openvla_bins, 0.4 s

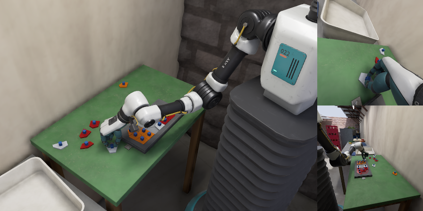R -188 157 1120, -4 77 64, -99 7 -14, 1, tips 15 34 124, 16 58 125, 6 43 73, -10 40 65, -21 39 59. Base. Camera 1726, 3 -77 -64

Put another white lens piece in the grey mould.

128 119 121 128 127 127 0 128 128 128 128 128 128 128 128 126 128 128 126 128 128 126 128 128 128
